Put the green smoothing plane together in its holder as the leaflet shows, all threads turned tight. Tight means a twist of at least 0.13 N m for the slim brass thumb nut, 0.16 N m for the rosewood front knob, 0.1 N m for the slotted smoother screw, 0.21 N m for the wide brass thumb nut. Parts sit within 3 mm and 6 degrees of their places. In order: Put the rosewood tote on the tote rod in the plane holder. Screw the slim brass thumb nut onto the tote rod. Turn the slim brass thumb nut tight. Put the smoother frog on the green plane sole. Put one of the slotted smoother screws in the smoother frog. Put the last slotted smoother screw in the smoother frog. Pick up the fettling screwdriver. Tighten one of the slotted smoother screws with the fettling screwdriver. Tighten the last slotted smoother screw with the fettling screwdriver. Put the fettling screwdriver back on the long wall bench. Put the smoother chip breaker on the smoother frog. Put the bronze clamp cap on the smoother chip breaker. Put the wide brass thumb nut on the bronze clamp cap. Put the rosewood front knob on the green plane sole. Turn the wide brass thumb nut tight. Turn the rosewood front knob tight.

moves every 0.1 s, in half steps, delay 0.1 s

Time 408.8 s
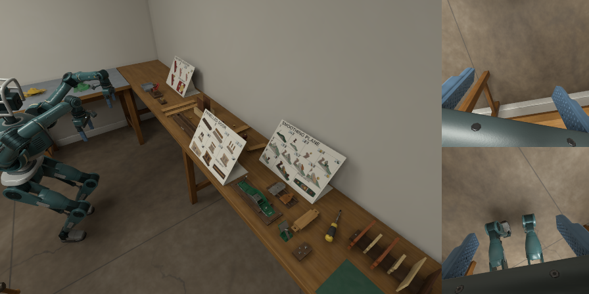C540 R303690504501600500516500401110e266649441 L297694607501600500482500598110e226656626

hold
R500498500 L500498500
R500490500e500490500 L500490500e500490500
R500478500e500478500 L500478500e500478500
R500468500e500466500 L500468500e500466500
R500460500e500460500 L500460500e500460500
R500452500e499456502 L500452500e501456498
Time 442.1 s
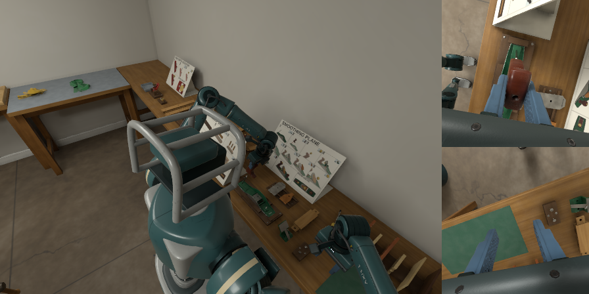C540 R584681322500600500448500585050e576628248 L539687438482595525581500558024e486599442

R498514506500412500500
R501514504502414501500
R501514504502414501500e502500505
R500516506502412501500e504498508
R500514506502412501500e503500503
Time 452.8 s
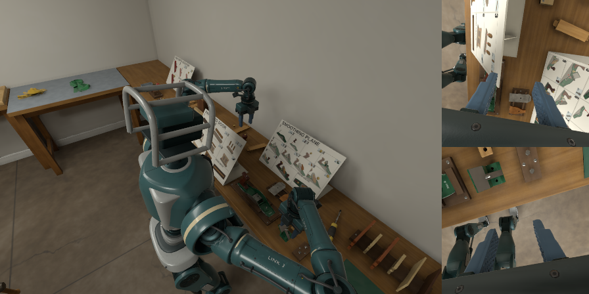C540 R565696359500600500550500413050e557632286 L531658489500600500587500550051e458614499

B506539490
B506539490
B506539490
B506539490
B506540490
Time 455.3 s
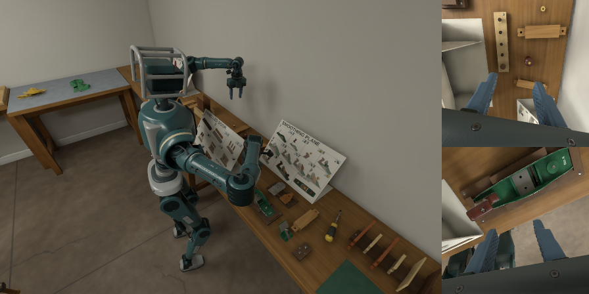C540 R535696429500600500535500406050e515632358 L522658563500600500594500535051e451614585

B501509498
B501506499
B501504499
hold
hold
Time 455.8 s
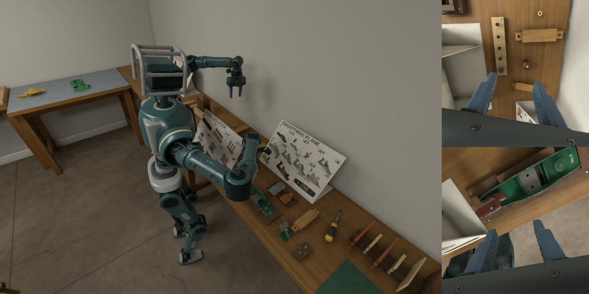C540 R534696433500600500534500406050e513632362 L522658567500600500594500535051e451614589

hold
L502522513500498500480
L504548529500494500500
L506572543500492500500
L508584548500492500500
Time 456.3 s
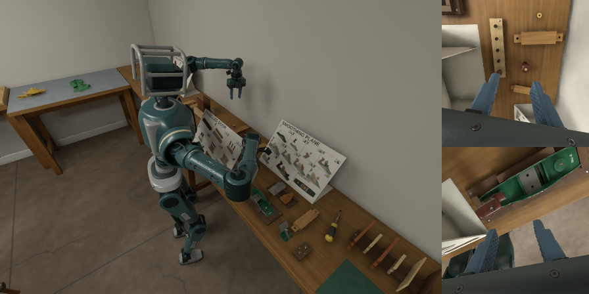C540 R534696433500600500534500406050e513632362 L523663570500600500593500536040e451616590

L509590552500490500500
L508592554500490500500
L508592554500490500500
L508592554501490498500
L508590554501490498500
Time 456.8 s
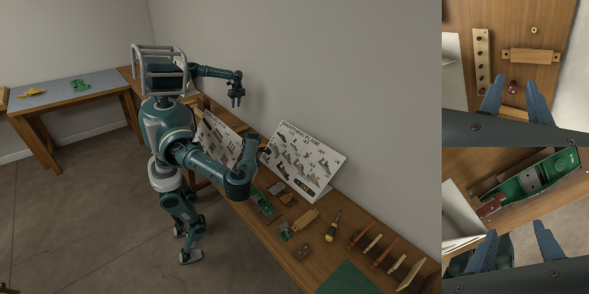C540 R534696433500600500534500406050e513632362 L525688584499600500589501545031e451627594

L509592552500490500500e513532498
L509592552500490500500
L509590552501490498500
L507590545501492498500
L506584536500494500500
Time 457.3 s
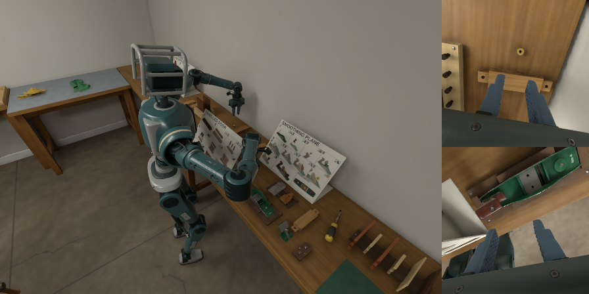C540 R534696433500600500534500406050e513632362 L527713599500600500585500553031e455638593

L504566518
L502546505501498498500
L502524501
hold
L501500498
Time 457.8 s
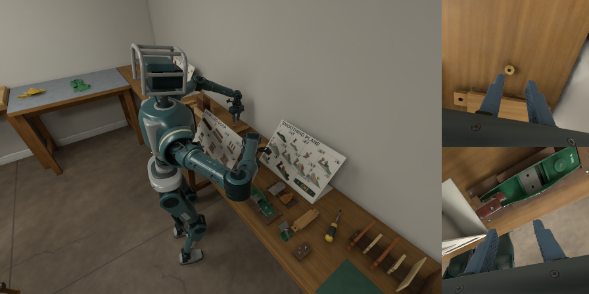C540 R534696433500600500534500406050e513632362 L528729604500600500583500556031e459647591

hold
L498502499500500500496
L489512496
L481524493
L487536495
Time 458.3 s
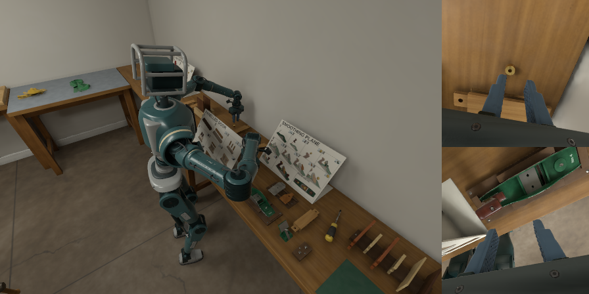C540 R534696433500600500534500406050e513632362 L527730603500600500583500556027e458647592

L494542498
L500540500
L500528500
L500514500
hold
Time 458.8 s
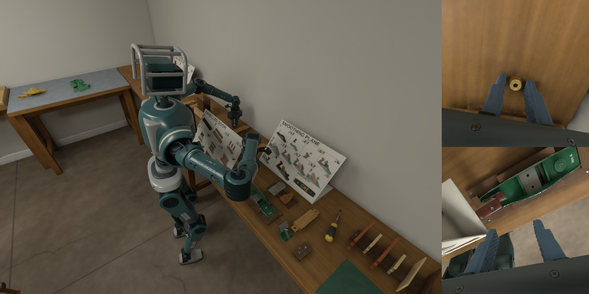C540 R534696433500600500534500406050e513632362 L525740602500600500583500556027e459652591

hold
L500500500500500500492
hold
hold
L500500500500500500492
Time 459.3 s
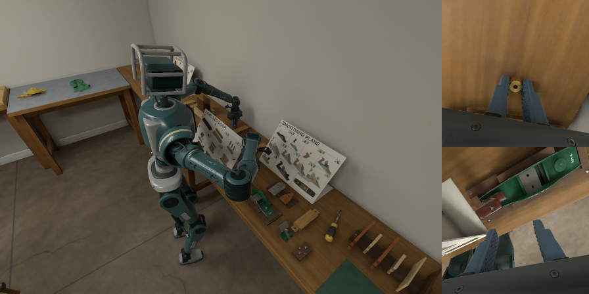C540 R534696433500600500534500406050e513632362 L525741603500600500583500556019e459652591

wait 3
L500500500500500500493
hold
hold
L500476500
L500446500
L500420500
L499408496
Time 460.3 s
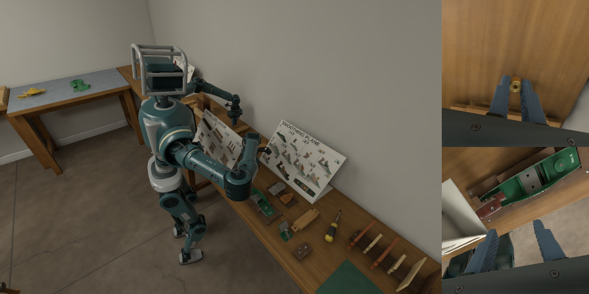C540 R534696433500600500534500406050e513632362 L525735603500600500583500556016e458649592

L502404482
L505408463e492452504
L506420441501502503500e494452498
L506434424
L508440418
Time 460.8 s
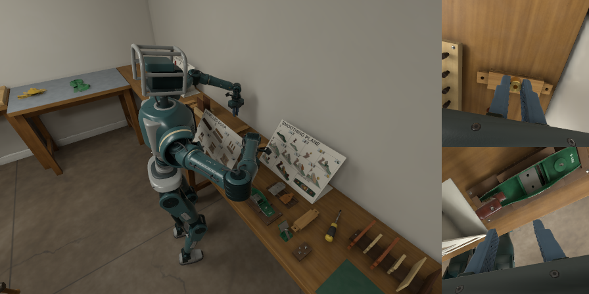C540 R534696433500600500534500406050e513632362 L526710595500600501583500555016e454636594

L509442416
L509442416
L507442415498502499500
L509442416
L509442416
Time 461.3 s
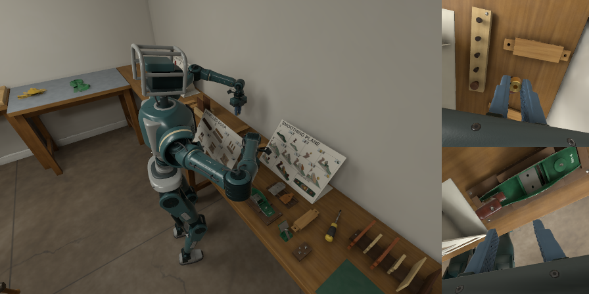C540 R534696433500600500534500406050e513632362 L528694572500600500584500554016e457628591

L509442414e530462470
L508442414
L509442416500502500500
L508442418
L509442416
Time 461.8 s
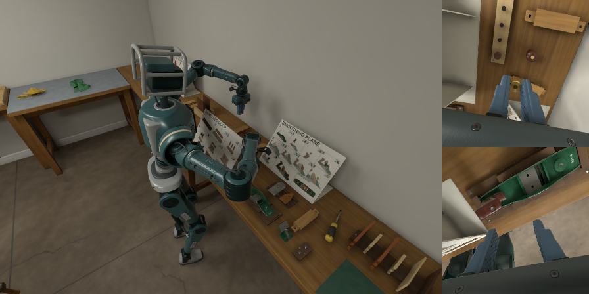C540 R534696433500600500534500406050e513632362 L531678548500600500584500554016e464619583

L509444416
L509446420
L507450426500502500500
L506460443
L503474461
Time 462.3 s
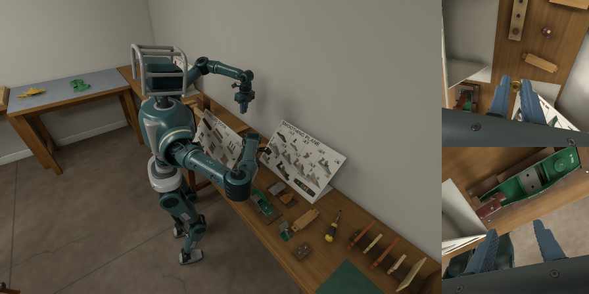C540 R534696433500600500534500406050e513632362 L533663526500600500585500553016e473610571

L502488482
hold
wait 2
L500500500
hold
B500497501
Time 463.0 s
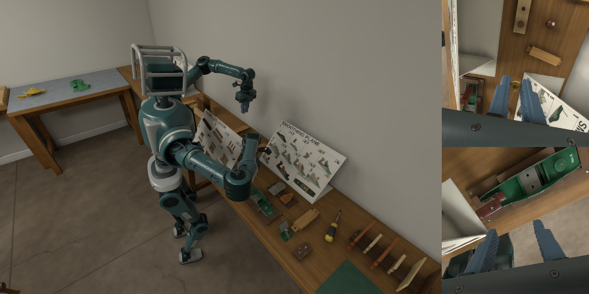C540 R534696433500600500534500406050e513632362 L533659521500600500585500553016e475608567

B499494502
B499490503
B499487504
B499484505
B498481506
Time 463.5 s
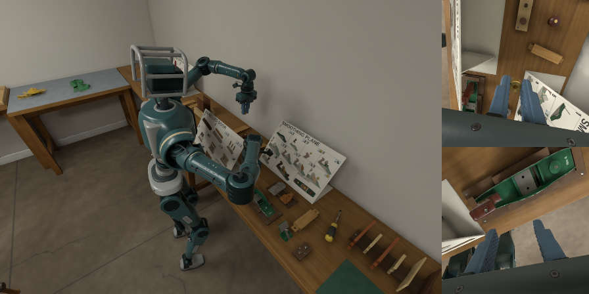C540 R535696429500600500535500406050e515632359 L534659517500600500584500554016e475608564

B498478508
B498476509
B498473509
B498471509
B498469510
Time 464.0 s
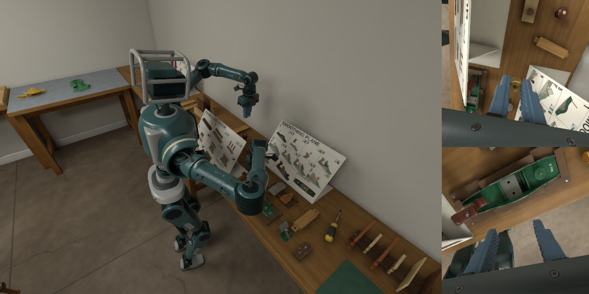C540 R540696420500600500538500408050e522632350 L536659508500600500583500556016e475608553

B497467511
B497465512
B497464512
B497463512
B497462512
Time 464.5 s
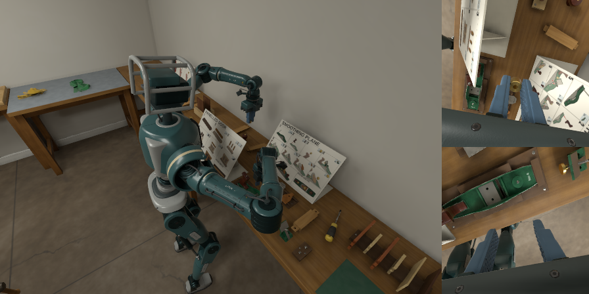C540 R547696407500600500542500409050e532632336 L539659494500600500580500560016e477608537

B497461513
B497461513
B497462513
B497462512
B497462512
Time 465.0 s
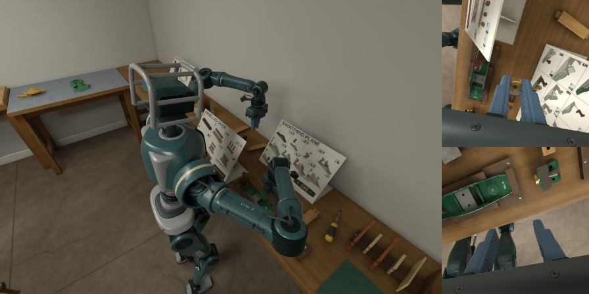C540 R557696391500600500547500412050e546632318 L544659478500600500577500564016e480608516

B497463512
B497464512
B497465512
B497467511
B498469510
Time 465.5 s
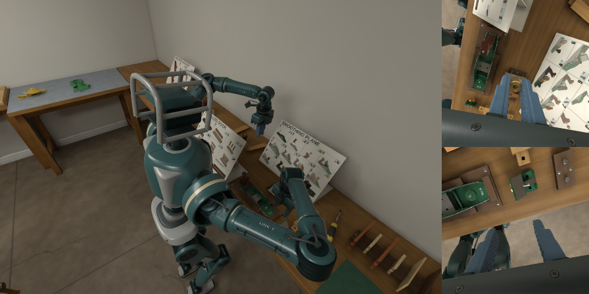C540 R565696379500600500551500414050e556632307 L549659465500600500574500567016e482608502

B498471510
B498473509
B498476508
B498479507
B498481506
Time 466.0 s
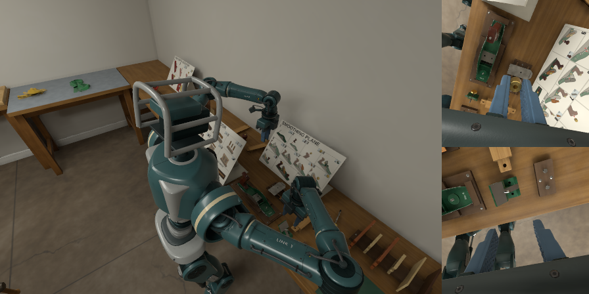C540 R572696369500600500553500416050e566632296 L553659455500600500572500570016e485608489

B498484505
B499487504
B499491503
B500494502
hold
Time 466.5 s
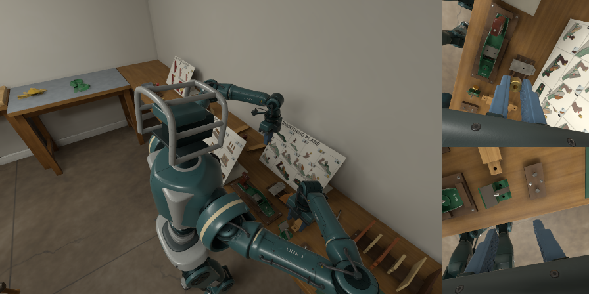C540 R575696365500600500555500416050e571632291 L555659450500600500571500571016e487608482

hold
hold
hold
hold
L491522495503510503500
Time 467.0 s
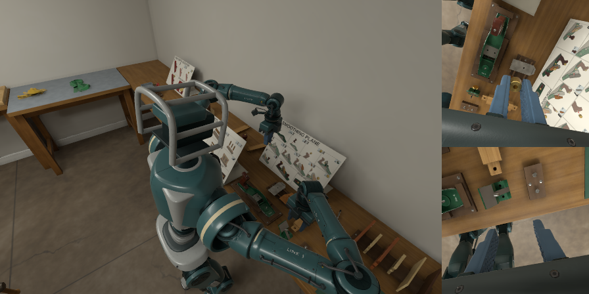C540 R575696365500600500555500416050e572632291 L555659450500600500571500571016e487608482

L480546491508520507500
L471566487511530510500
L464578483512536513500
L460586481512538515500
L460588481513540517500
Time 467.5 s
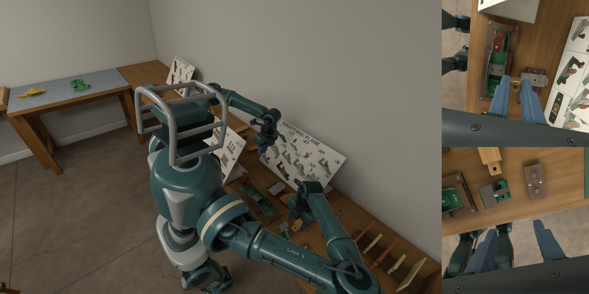C540 R575696365500600500555500416050e572632291 L547678446492599511588502548016e490614482

L460588481513540517500
L462586482510538519500
L466582488507532515500
L472576496504524512500
L480560503502512507500
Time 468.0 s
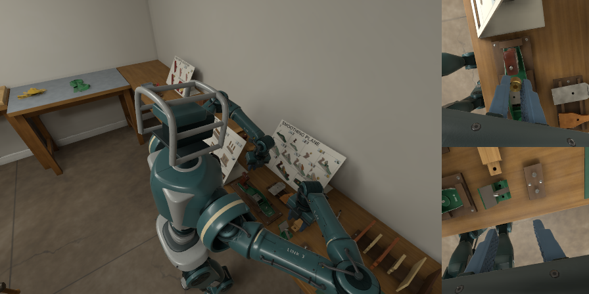C540 R576696364500600500555500416050e572632291 L538699443483596524597512520016e497621480

L489540507501504503500
L496520505
hold
hold
hold
L497508503
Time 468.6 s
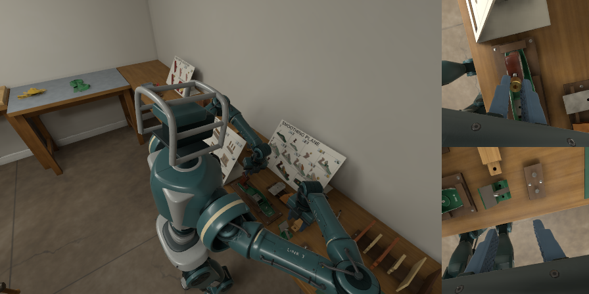C540 R575696365500600500555500416050e572632291 L536707444482595525598514517016e498626480

L495518507
L495518507498500499500
L497512503
L497510501
L499510502
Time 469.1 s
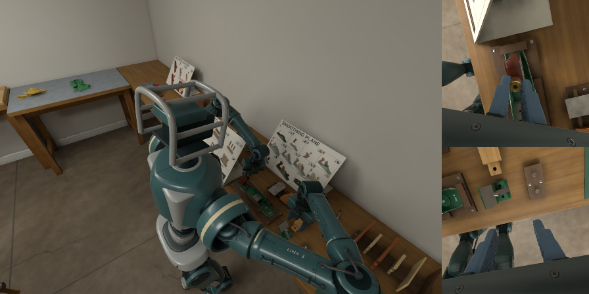C540 R575696365500600500555500416050e572632291 L535710445482595525598514517016e498628481

L499506502
hold
hold
L500502500492544510500
L502502501484588522500
L500500500482604527500e499504502
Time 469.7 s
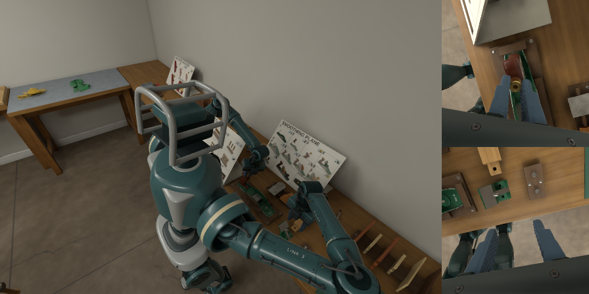C540 R575696364500600500555500416050e572632291 L535711445483595525598517504016e498629482

L501500503482606527500
L501500503482606527500
L499500502479606529500
L500502500479606529500
L500502500480606527500e500500500
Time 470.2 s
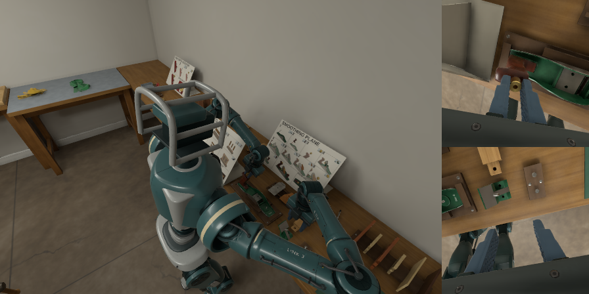C540 R575696364500600500555500416050e572632291 L535711445482595525549530418016e497631482

L500502500482606527500
L500502500482606527500
L500502500480606527500
L500502500479606529500
L498502499479606529500
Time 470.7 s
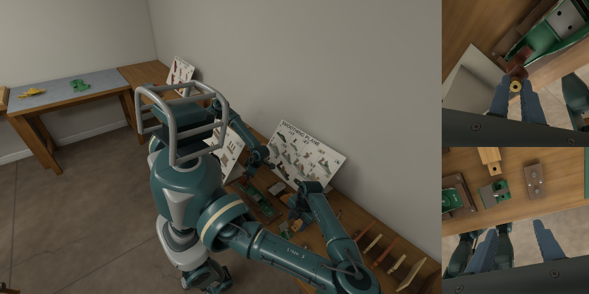C540 R576696364500600500555500416050e572632291 L535711445483595525450513415016e497632483

L498502499480606527500
L498502499480606527500
L500500500482606527500e500498500
L500498500482606527500
L500498500481606529500
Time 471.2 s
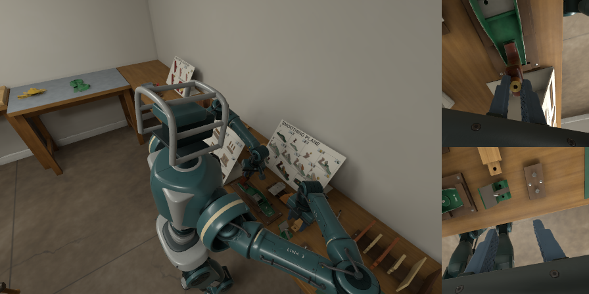C540 R575696365500600500555500416050e572632291 L535711445483595525402483498016e497633483

L500500500479606529500
L500500500480606527500
L500500500482606527500
L498500499482604527500
L499500502479604529500e501496498
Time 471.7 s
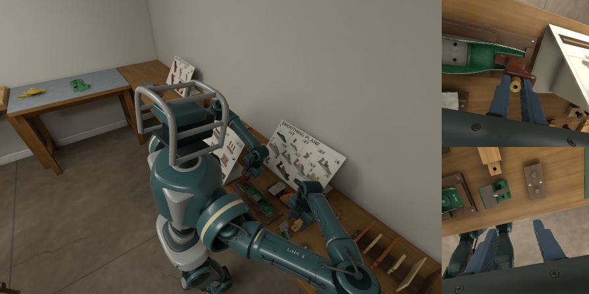C540 R575696365500600500555500416050e572632291 L535711445483595525453470583016e497635484

L499500502479606529500
L499500502482606527500
L499500502482598526500
L499500502489562517500
hold
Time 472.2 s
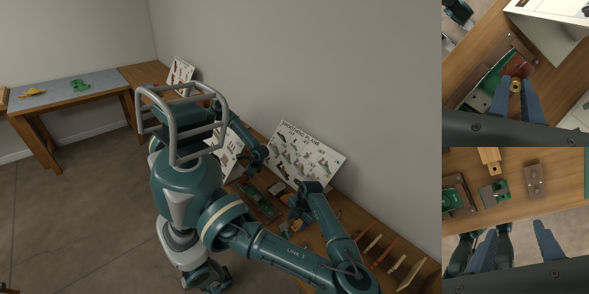C540 R575696364500600500555500416050e572632291 L535711445482595525555489583016e497635484

L499502502500504500500
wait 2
L500500500
L500498500
L500496500
L501494498
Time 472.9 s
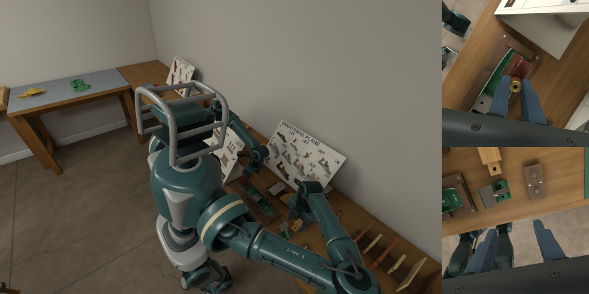C540 R576696365500600500555500416050e572632291 L535711445483595525558490580016e497635484

hold
hold
hold
L501490498
L503484497501492498500
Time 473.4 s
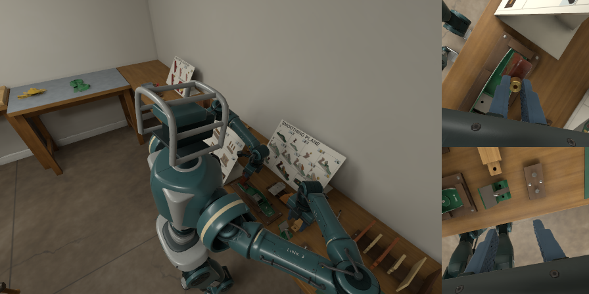C540 R575696365500600500555500416050e572632291 L535710445483595525558490581016e497634484

L503488497508456488500
L501496498516416478500
L499500497518398474500e501490498
L500500500518396473500
L500500500520394473500
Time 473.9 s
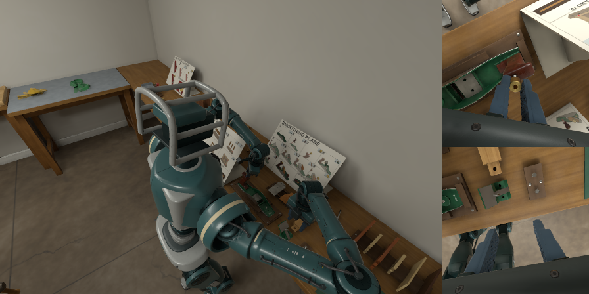C540 R576696365500600500555500416050e572632291 L535708444482595525498474597016e497632483

L501500498520394473500
L501500498518394473500
L502500501519394471500
L502500501521394471500e501490496
L500500500520396473500
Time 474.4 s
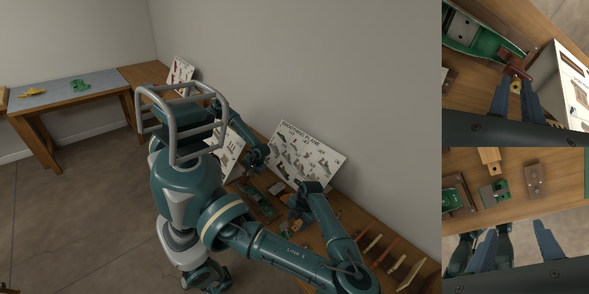C540 R575696365500600500555500416050e572632291 L535708444483595525413473542016e497632483

L500500500520394473500
L500500500518394473500
L500500500519394471500
L500500500521394471500e502486494
L502500501520394473500
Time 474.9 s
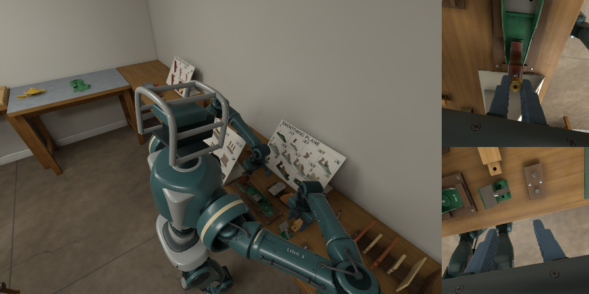C540 R575696365500600500555500416050e572632291 L535708444483595525417499445016e497630482

L502500501520394473500
L499500502520394473500
L499500502521394471500
L500500500521394471500
L500500500518396473500e503484492
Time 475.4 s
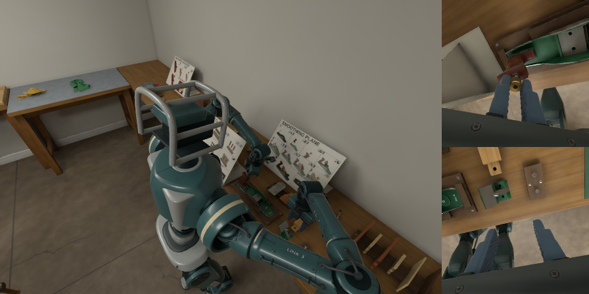C540 R575696365500600500555500416050e572632291 L536708444482595525515528405016e498627481

L500498500518396473500
L500498500521394471500
L498500499520394473500
L499500502520394473500
L499500502520394473500
